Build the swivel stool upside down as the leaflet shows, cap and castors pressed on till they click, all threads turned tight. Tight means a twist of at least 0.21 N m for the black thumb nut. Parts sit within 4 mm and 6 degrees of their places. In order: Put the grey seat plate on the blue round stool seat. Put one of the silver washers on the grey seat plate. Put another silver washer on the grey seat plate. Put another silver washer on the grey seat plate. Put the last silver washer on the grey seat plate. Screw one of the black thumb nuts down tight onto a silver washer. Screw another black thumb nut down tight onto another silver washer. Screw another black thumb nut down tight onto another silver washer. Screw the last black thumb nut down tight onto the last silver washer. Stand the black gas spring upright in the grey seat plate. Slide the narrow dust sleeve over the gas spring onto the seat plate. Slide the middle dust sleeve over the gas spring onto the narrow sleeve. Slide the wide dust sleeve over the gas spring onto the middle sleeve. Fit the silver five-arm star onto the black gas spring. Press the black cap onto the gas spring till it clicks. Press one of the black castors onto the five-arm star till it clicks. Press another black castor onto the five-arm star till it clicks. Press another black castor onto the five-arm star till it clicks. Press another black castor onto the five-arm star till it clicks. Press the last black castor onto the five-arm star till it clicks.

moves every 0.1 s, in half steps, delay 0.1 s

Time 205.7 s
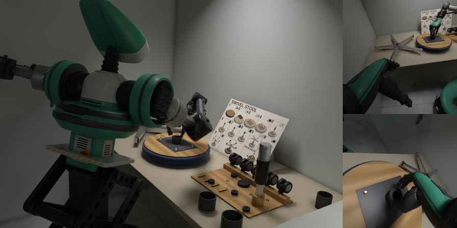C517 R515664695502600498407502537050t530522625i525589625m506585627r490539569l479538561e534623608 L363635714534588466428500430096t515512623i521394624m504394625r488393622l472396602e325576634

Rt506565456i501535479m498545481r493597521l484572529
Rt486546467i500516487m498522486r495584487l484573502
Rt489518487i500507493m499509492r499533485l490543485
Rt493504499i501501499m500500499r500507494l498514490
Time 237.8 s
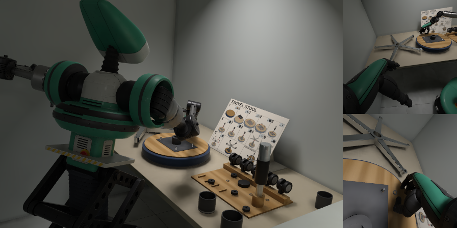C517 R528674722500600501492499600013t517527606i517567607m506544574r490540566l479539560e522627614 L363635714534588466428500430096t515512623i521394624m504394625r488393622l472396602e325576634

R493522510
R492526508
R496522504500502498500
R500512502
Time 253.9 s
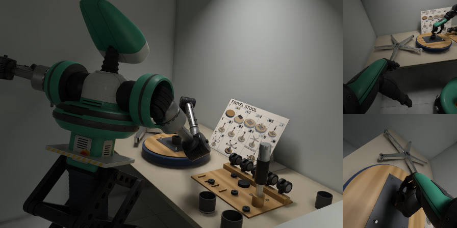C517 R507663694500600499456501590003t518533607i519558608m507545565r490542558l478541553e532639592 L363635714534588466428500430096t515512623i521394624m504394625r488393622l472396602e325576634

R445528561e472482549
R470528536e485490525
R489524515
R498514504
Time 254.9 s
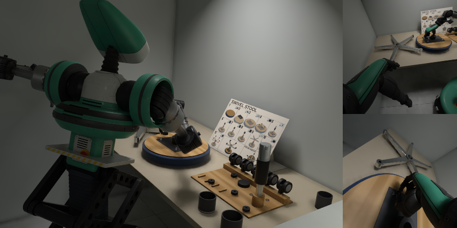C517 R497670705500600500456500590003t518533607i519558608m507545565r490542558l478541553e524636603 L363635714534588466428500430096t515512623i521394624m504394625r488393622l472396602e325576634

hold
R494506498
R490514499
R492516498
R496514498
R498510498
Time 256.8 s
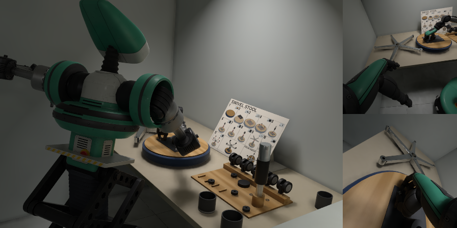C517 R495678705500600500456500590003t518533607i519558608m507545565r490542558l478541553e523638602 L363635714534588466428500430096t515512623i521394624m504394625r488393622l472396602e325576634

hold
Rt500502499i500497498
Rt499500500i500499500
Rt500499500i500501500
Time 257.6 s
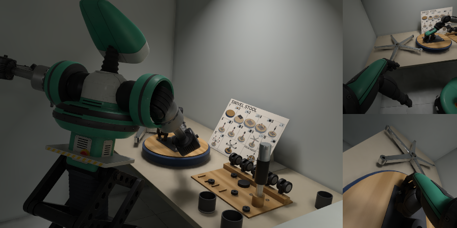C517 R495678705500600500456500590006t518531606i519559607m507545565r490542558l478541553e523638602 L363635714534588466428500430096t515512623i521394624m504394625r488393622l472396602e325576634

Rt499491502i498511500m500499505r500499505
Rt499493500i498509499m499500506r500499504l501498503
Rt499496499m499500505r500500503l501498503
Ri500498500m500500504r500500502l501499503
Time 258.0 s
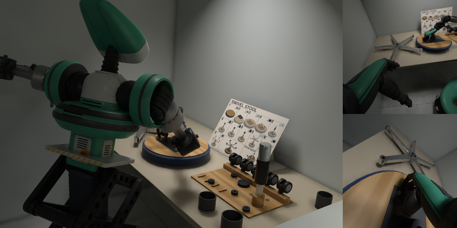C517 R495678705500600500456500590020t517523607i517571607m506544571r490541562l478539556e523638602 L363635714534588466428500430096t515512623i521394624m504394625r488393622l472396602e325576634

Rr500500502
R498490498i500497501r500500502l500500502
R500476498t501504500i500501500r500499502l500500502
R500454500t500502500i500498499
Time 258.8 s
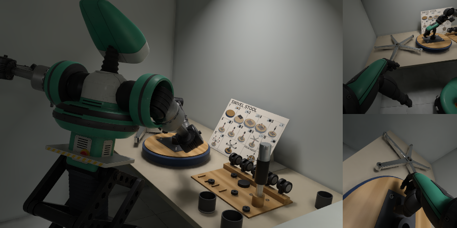C517 R495665705501600500456500590015t517525606i517567607m507544573r490540565l478539559e526635604 L363634714534588466428500430096t515512623i521394624m504394625r488393622l472396602e325576634

Ri500499500
R500496500i500501500
hold
R500498500
B498497499
B493488498
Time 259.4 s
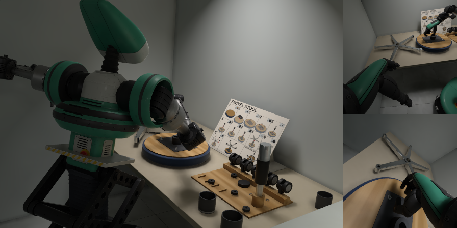C517 R495662705500600500456500590015t517526606i517568607m507544574r490540566l478540559e528633605 L363635714534588466428500430096t515512623i521394624m504394625r488393622l472396602e325576634

B487476497
B481465495
B477459494
B476459494
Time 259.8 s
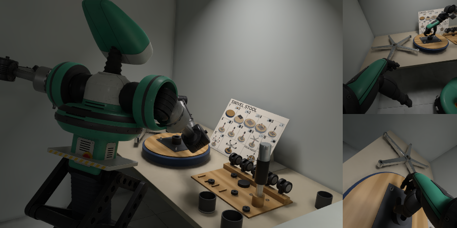C517 R502663696501600500457501590015t517526606i517568607m507544574r490540566l478540559e533633595 L369635706534587465428500431096t515512623i521394624m504394625r488393622l472396602e331576627

B479464494
B485473495
B492485498
hold
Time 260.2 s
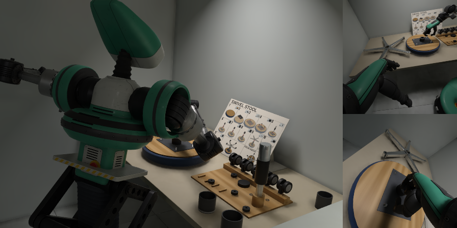C517 R513662679500600500459500591015t517526606i517568607m507544574r490540566l478540559e543633579 L381634692533588465426500432096t515512623i521394624m504394625r488393622l472396602e341576614

hold
hold
hold
hold
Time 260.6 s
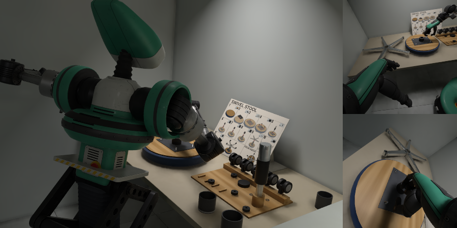C517 R514663679500600500459500591015t517526606i517568607m507544574r490540566l478540559e543633577 L381635691533588465426500432096t515512623i521394624m504394625r488393622l472396602e341576613

hold
hold
R510490492500498500500
R523476479500496500500t500503499i500498499m500500499r500500499l501500499
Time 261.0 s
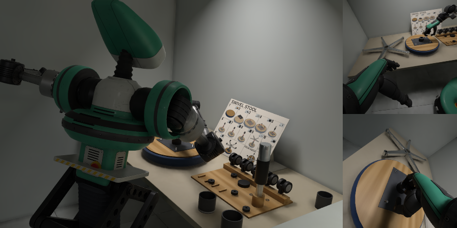C517 R514662679500600500459500591015t517526606i517568607m507544574r490540566l478540559e544633577 L382635691533588465426500432096t515512623i521394624m504394625r488393622l472396602e341576612

R542458464502494498500t500501500i500499500m499500500r499500500l500499500
R558446451502492498500t500502500i500499500
R573438436502488498500t500503499i500497499m500500497r500500497l500500498
R580438428500486498500t500499501i500500501m500500501r501500500l501500500
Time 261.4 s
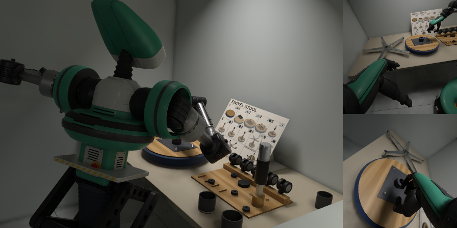C517 R522655672501600501455499589013t517527606i517567607m506544574r490540566l478539559e550632572 L382635691533588465426500432096t515512623i521394624m504394625r488393622l472396602e341576613

R586442420500486498500t500498501
R588448417502484498500m500500502r500500502
R590456413502482496500l500500501
R590462413502482496500
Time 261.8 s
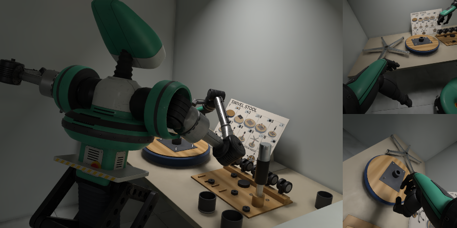C517 R540643657503600503446499584014t517527607i517567608m506543574r490540566l479539559e561628560 L382635691533588465426500432096t515512623i521394624m504394625r488393622l472396602e341576613

R592468411500482498500
R591474409500482498500
R591480407500482496500
R591486407502482496500
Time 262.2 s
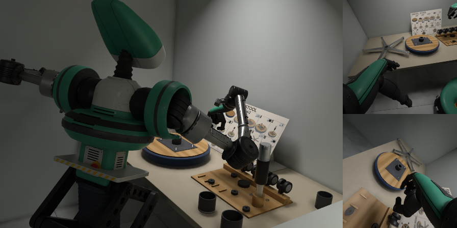C517 R559636638505600505436499577014t517527607i517567608m506543574r490540566l479539560e568624544 L382635691533588465426500432096t515512623i521394624m504394625r488393622l472396602e341576613

R593496407502482498500
R593506407502482498500
R591518407500482496500
R587532409500484496500
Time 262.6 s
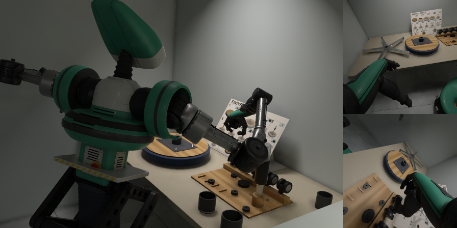C517 R578635619506599508427499568014t517527607i517567608m506543574r490540566l479539560e571619529 L382635691533588465426500432096t515512623i521394624m504394625r488393622l472396602e341576613

R584550416500488496500
R580566420500490498500
R572578426500492498500
R567586431500494498500
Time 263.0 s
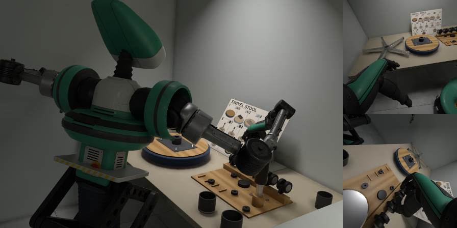C517 R596645602507599510420499560014t517527607i517567608m506543574r490540566l479539560e571616518 L382634691533588465426500432096t515512623i521394624m504394625r488393622l472396602e341576613

R559582439500494498500
R549572447
R532556466500498498500
R517540483
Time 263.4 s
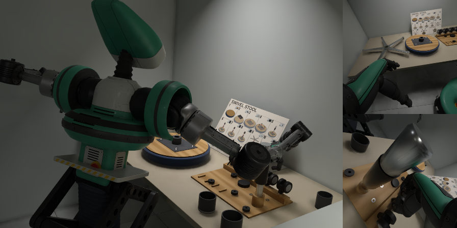C517 R608662589506599511418499557014t517527607i517567608m506543574r490540566l479539560e569618515 L382634691533588465426500432096t515512623i521394624m504394625r488393622l472396602e341576613

R506520494
hold
R500500500
hold
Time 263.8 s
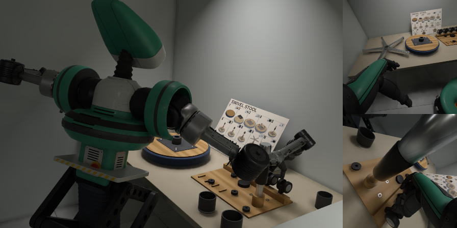C517 R610667586507599511418500557014t517527607i517567608m506543574r490540566l479539560e568619515 L382634691533588465426500432096t515512623i521394624m504394625r488393622l472396602e341576613

hold
R498512498
R498524496
R498532494
R498536494
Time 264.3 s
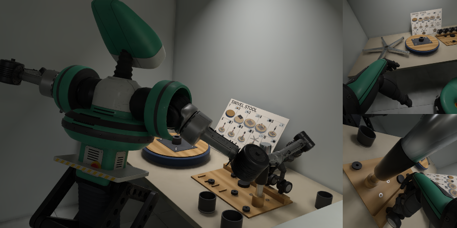C517 R610670586507599511417500556014t517527607i517567608m506543574r490540566l479539560e568620515 L382635691533588465426500432096t515512623i521394624m504394625r488393622l472396602e341576613

R498538494
R498538494500498498500
R498536494
R498536494
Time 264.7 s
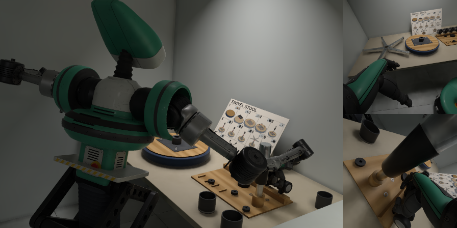C517 R610678585507599511417500556014t517527607i517567608m506543574r490540566l479539560e567622515 L382635691533588465426500432096t515512623i521394624m504394625r488393622l472396602e341576613

R498536494
R496538494
R498538494
R498536494
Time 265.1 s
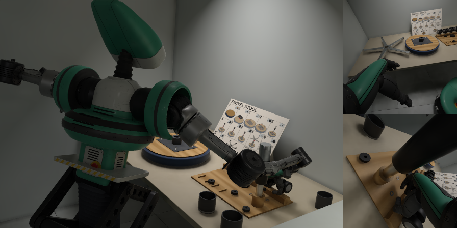C517 R609686584508599511417500556014t517527607i517567608m506543574r490540566l479539560e565625516 L382635691533588465426500432096t515512623i521394624m504394625r488393622l472396602e341576613

R498530496
R498524498
R500514500
hold
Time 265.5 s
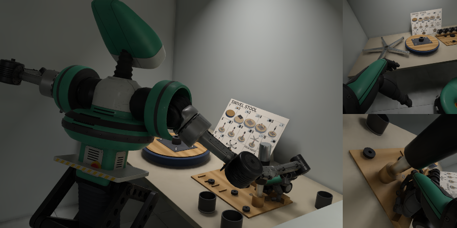C517 R608692583508599511417500556014t517527607i517567608m506543574r490540566l479539560e564627517 L382634691533588465426500432096t515512623i521394624m504394625r488393622l472396602e341576613

hold
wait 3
Rt500505500i500495501
hold
Ri500495500
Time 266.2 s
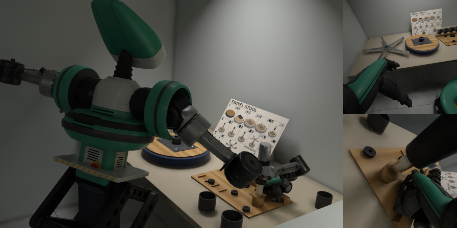C517 R608693583508599511417500556010t517529607i518565608m506543574r490540566l479539560e564627517 L381635691533588465426500432096t515512623i521394624m504394625r488393622l472396602e341576613

Ri501495500
Rt501502500i501495500
Ri501495500
Rt500503499i500495500
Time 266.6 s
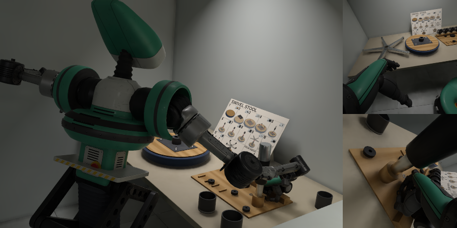C517 R608693583508599511417500556004t518533607i519558607m506543574r490540566l479539560e564627517 L382635691533588465426500432096t515512623i521394624m504394625r488393622l472396602e341576613

Rt500499499i499500500
Rt500502498i500498499m500500499r500500499l500500499
Rt500503498i500497498m500500497r500500497l501500497
R500500500t500504499
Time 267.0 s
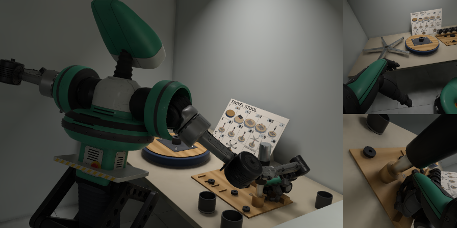C517 R608693583508599511417500556003t518533606i518558607m506543574r490540566l479539559e564627517 L382635691533588465426500432096t515512623i521394624m504394625r488393622l472396602e341576613

Rm500500497r500500497l501500497
Ri501496498m500500497r500500497
Rm500500497r500500497l500500498
hold
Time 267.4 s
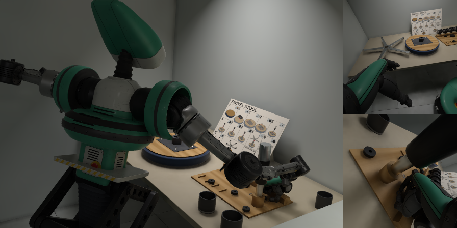C517 R608693583508599511417500556003t518533607i518558607m506544569r490540562l479539556e564627517 L382635691533588465426500432096t515512623i521394624m504394625r488393622l472396602e341576613

R500494500m500500497r500501497l500501498
R500482500
R502470500
R502462502m500501498r499501499l500501499
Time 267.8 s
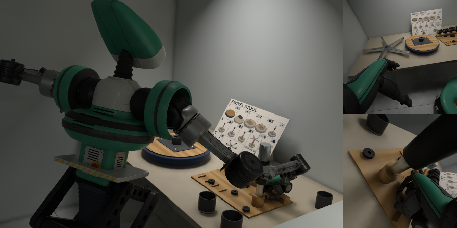C517 R608691583508599511417500556003t518533607i519558607m506544566r491541559l479540553e564627517 L382635691533588465426500432096t515512623i521394624m504394625r488393622l472396602e341576613

R502456504
R504452506
R504450508
R504448508
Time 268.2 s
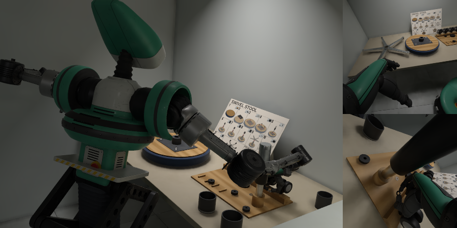C517 R609681584508599511417501556004t518533607i519558607m506545564r490541558l478541553e565624515 L382634691533588465426500432096t515512623i521394624m504394625r488393622l472396602e341576613

R504450508
R504450508
R499450510
R489448517
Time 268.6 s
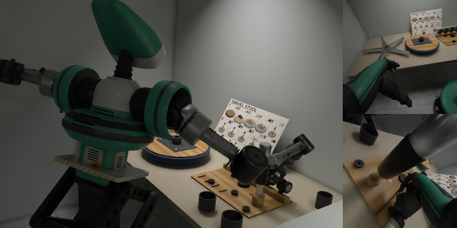C517 R610671586508599511417501556004t518533607i519558607m506545564r490541558l478541553e567621515 L382634691533588465426500432096t515512623i521394624m504394625r488393622l472396602e341576613

R473438527498500502500
R456422538
R439414551
R427414560
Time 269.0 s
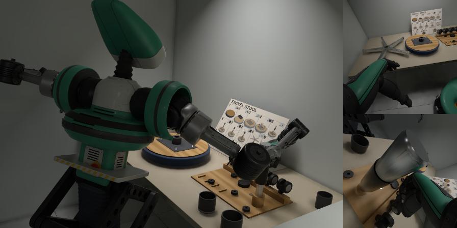C517 R604656592508599510417501556004t518533607i519558607m506545564r490541558l478541553e569619515 L382634691533588465426500432096t515512623i521394624m504394625r488393622l472396602e341576613

R417430570
R410452579
R404476585
R402492587
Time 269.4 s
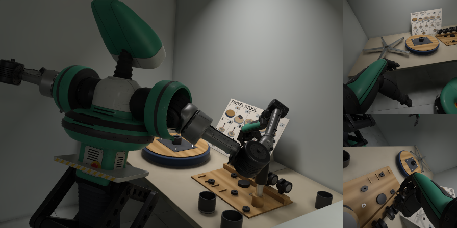C517 R586643607508599510417501556004t518533607i519558607m506545564r490541558l478541553e570619520 L382635691533588465426500432096t515512623i521394624m504394625r488393622l472396602e341576613

R400506587502500502500
R400516587
R402524589502500502500
R404528589
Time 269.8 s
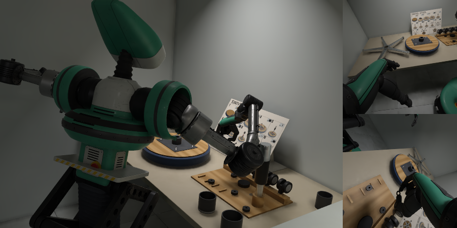C517 R565645626508599510417501556004t518533607i519558607m506545564r490541558l478541553e568625532 L382635691533588465426500432096t515512623i521394624m504394625r488393622l472396602e341576613

R404530589
R405534591
R407536591500500502500
R409540591
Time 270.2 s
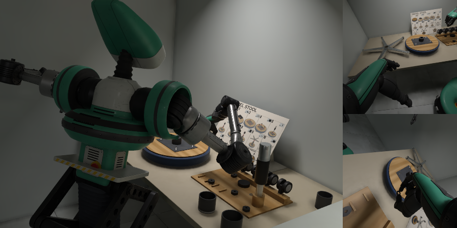C517 R544651644507599510417501556004t518533607i519558607m506545564r490541558l478541553e563630549 L382634691533588465426500432096t515512623i521394624m504394625r488393622l472396602e341576613

R413544591
R415550592502502500500
R422552590
R430550582
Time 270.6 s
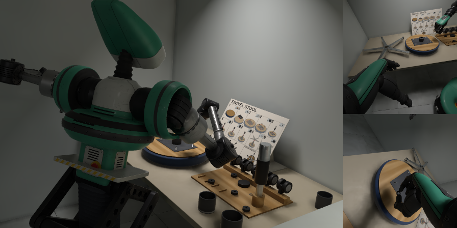C517 R526660663507599509417501556004t518533607i519558607m506545564r490541558l478541553e553633566 L382635691533588465426500432096t515512623i521394624m504394625r488393622l472396602e341576613

R447544563
R468538536
R487530515
R498516504
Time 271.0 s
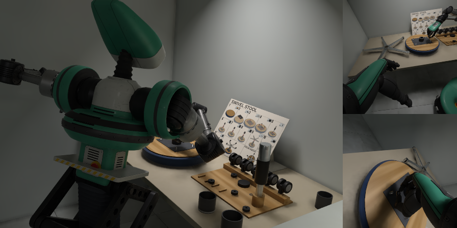C517 R516668674507599509417501556004t518533607i519558607m506545564r490541558l478541553e544633577 L381635691533588465426500432096t515512623i521394624m504394625r488393622l472396602e341576613

hold
hold
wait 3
R496508496
R490516495
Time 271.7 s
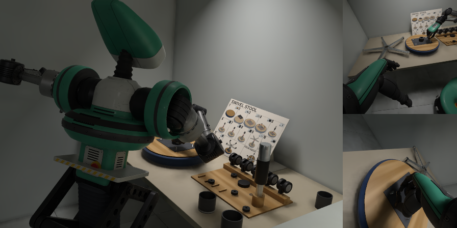C517 R516669675507599510417500556004t518533607i519558607m506545564r490541558l478541553e543633577 L382635691533588465426500432096t515512623i521394624m504394625r488393622l472396602e341576613

R492518494
R496516496
R498510498
hold
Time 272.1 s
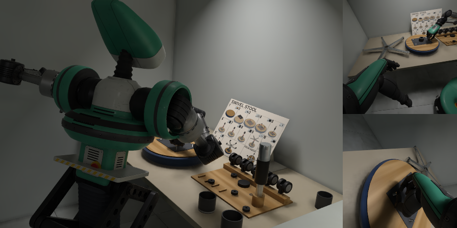C517 R514673674507599510417500556004t518533607i519558607m506545564r490541558l478541553e543635576 L382635691533588465426500432096t515512623i521394624m504394625r488393622l472396602e341576613

hold
hold
R500502500
R500508500
R500510500
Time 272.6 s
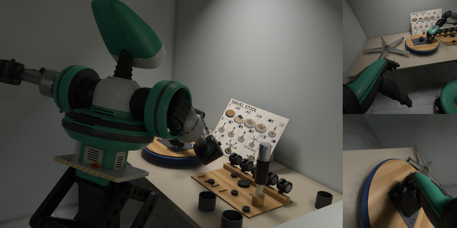C517 R514674674507599510417500556004t518533607i519558607m506545564r490541558l478541553e542635575 L382635691533588465426500432096t515512623i521394624m504394625r488393622l472396602e341576613

R500510498
R500512498
R502512500
R500512500
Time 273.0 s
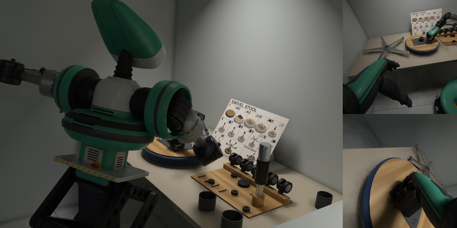C517 R514676674507599510417500556003t518533607i519558607m506545564r490541558l478541553e542636575 L382635691533588465426500432096t515512623i521394624m504394625r488393622l472396602e341576613

R500510500
R500508500
hold
hold
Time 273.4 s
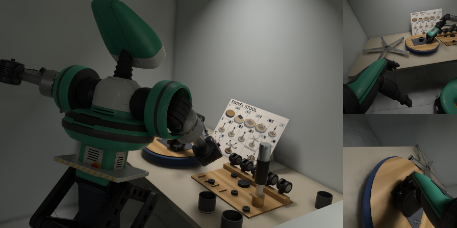C517 R514678674507599510417500556003t518533607i519558607m506545564r490541558l478541553e541636575 L382634691533588465426500432096t515512623i521394624m504394625r488393622l472396602e341576613

Rt500502498i500497499
Rt500501500i500499500
Rt500499500i500501500
Rt500498500i500502500
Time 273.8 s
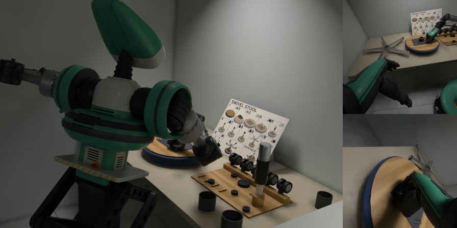C517 R514678674507599510417500556003t518533607i518558608m506545564r490541558l478541553e541636575 L382635691533588465426500432096t515512623i521394624m504394625r488393622l472396602e341576613

Rt500497500i500503500
Rt500497500i500503500
Rt500494501i499508500m500500502r500500502l500499501
Rt499494500i498510500m500499505r500498503l501498503
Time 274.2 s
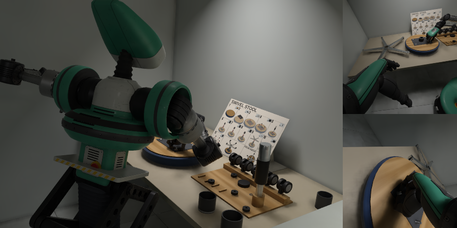C517 R514678674507599510417500556008t518530607i519561607m506545564r490541558l478541553e541636575 L382635691533588465426500432096t515512623i521394624m504394625r488393622l472396602e341576613

Rt499495501m500499507r501498504l501498503
Rt500497500i500502501m500500506r500498503l501498503
Ri500500501m500500504r500500502l500500502
Rt500502499i500499500m500500503r500501504l500501504
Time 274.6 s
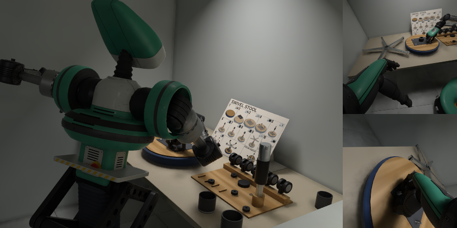C517 R514678674507599510417500556018t517524607i517569608m506544572r490539563l479538556e541636575 L382635691533588465426500432096t515512623i521394624m504394625r488393622l472396602e341576613

R500496498t500505499i500497499m500500499r500501501l500501501
R500488498t500505499m500500497r500501498l500501498
R500474500t500504499i500497499r500500497l501500497
R500458500t500498501i500501501m500500503r500500502l500500502
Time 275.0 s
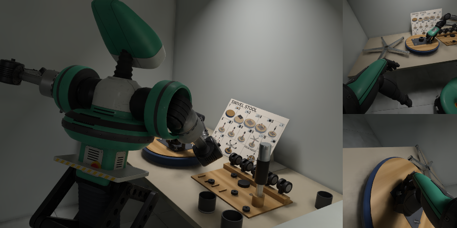C517 R514677674507599510417500556012t517528606i517566607m506544571r490540563l479539557e542636575 L382635691533588465426500432096t515512623i521394624m504394625r488393622l472396602e341576613

R500444500r500500502l500500502
R500438500r500500502l500500502
R500440500r500500502l500500501
R500454500
